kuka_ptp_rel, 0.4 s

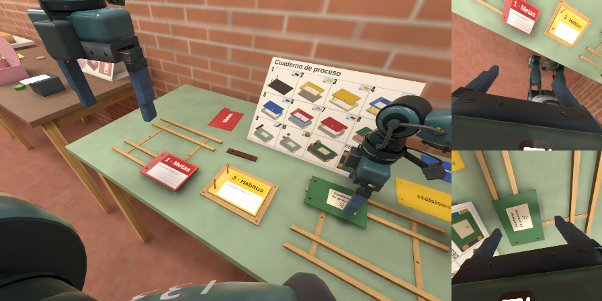R joints 98 35 -105 94 -84 80 -22, 488 -157 80, 0 -1 -100, -98 18 0, 110. L joints -9 121 42 119 -48 98 -133, 304 284 321, 0 0 -100, 0 -100 0, 110. Torso joints 352. Base. Head 21 41. Camera 108 30 468, 70 26 -66, 35 -94 0

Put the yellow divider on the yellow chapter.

R: PTP_REL {A1 -0.39, A2 9.45, A3 -0.42, A4 -9.60, A5 0.40, A6 1.09, A7 -19.03}
L: PTP_REL {A1 0.02, A2 0.04, A3 0.03, A4 -0.10, A5 0.05, A6 0.07, A7 -0.05}
